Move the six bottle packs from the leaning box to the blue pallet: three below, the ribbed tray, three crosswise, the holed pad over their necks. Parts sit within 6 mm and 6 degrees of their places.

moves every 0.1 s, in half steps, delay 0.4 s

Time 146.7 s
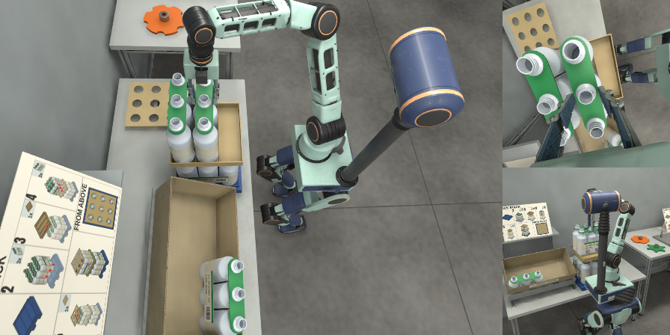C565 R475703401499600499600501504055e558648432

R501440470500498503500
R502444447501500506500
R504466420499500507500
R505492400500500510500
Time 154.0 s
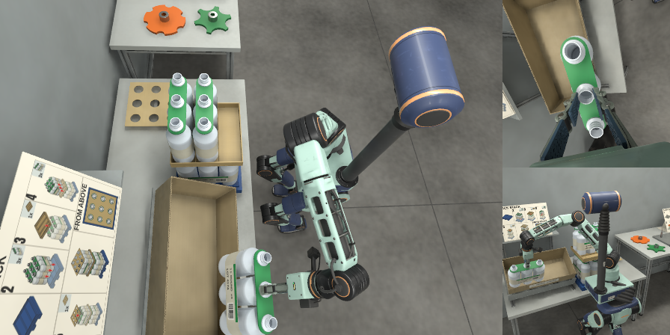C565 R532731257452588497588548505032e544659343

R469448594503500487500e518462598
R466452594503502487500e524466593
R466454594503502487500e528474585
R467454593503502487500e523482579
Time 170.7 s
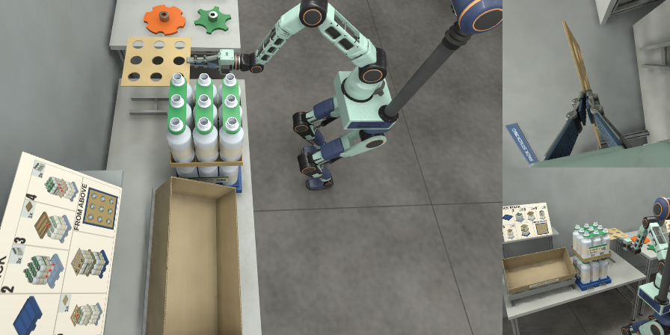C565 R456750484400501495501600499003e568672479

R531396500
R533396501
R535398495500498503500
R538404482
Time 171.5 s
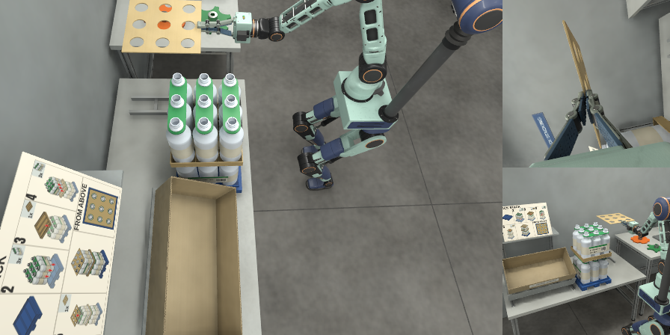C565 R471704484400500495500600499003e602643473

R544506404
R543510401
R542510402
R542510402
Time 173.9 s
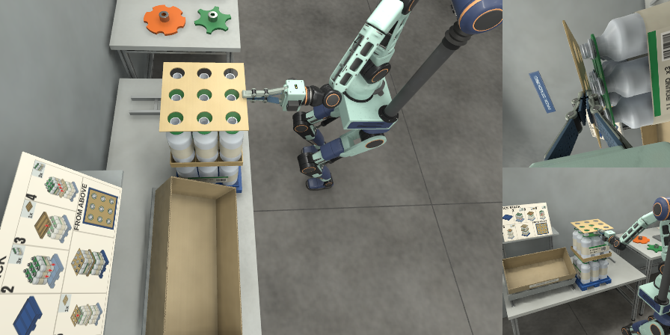C565 R511703403400500494500600499003e621638453

R500524500
R500514500
R500508500
hold
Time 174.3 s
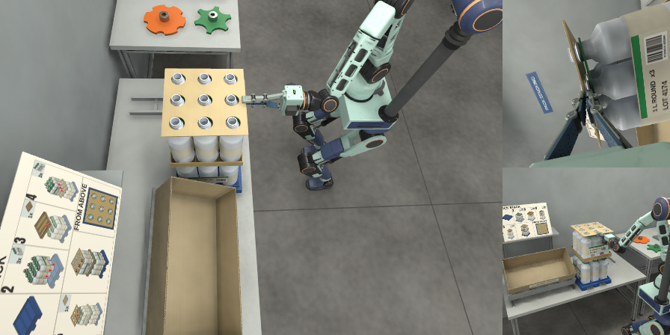C565 R512709403400500494500600499003e615640451

hold
R500500500500500497518
hold
R500500500500500500500
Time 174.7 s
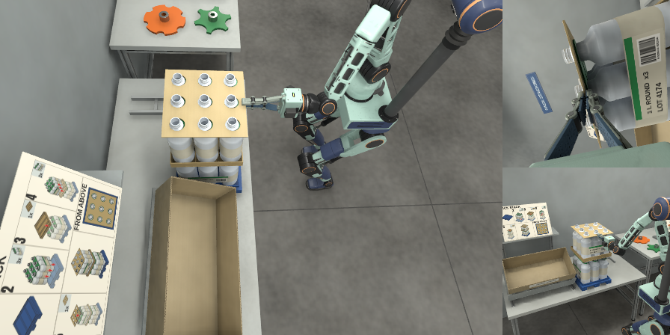C565 R512712403400499494499600499003e612641449

hold
hold
hold
R507498501
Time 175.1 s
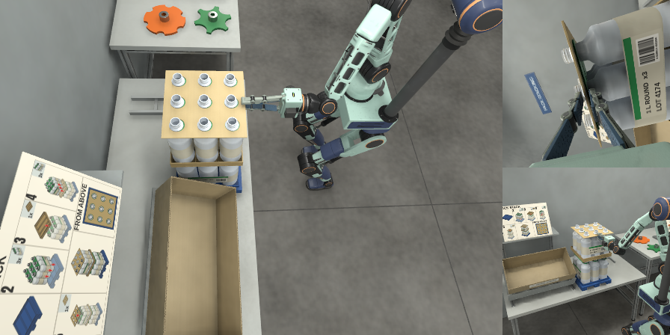C565 R512712403400500494500600499023e613641449

R524500502
R544500500
R559500497
R568500494
R566500492
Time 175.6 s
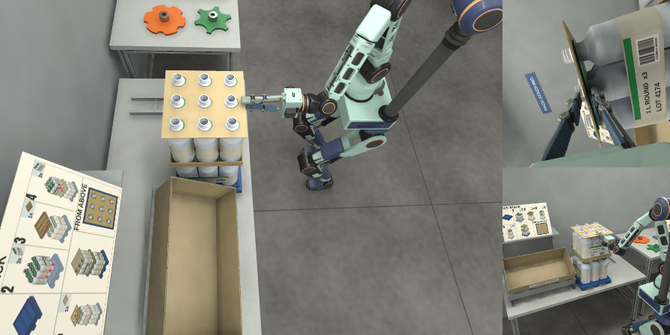C565 R512712403400500494500600499024e613641449

R555500491
R539500494
R522502495
R508500499
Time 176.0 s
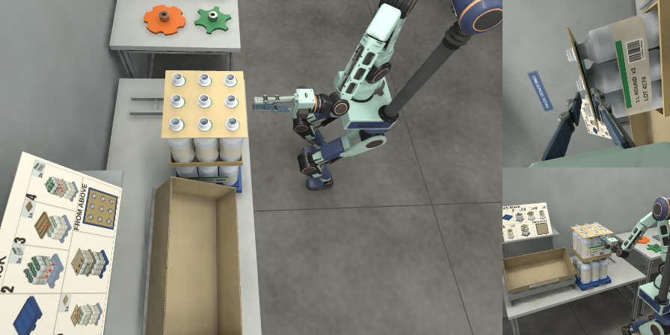C565 R524712403400500494500600499024e619639450

hold
R500500500
hold
hold
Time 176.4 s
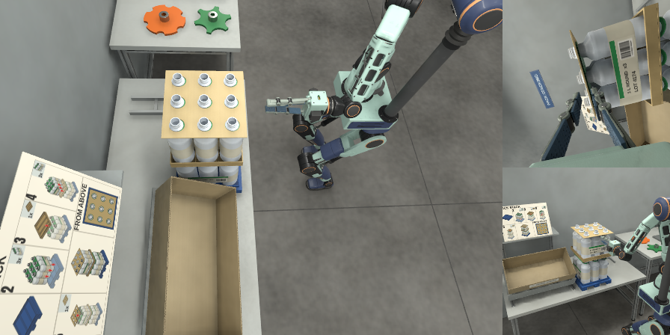C565 R534712401400500494500600499024e622638450

hold
hold
hold
hold
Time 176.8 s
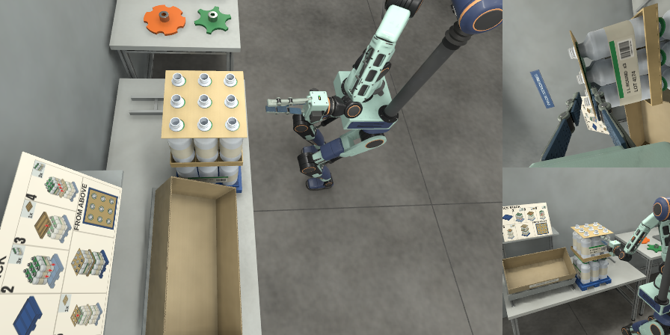C565 R534712401400500494500600499024e622638450

hold
hold
hold
hold
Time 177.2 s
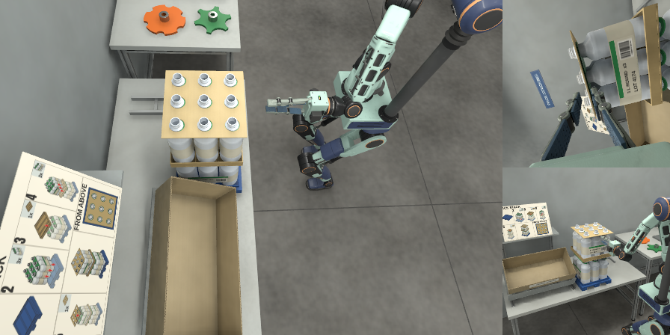C565 R534712401400500494500600499024e622638450

done
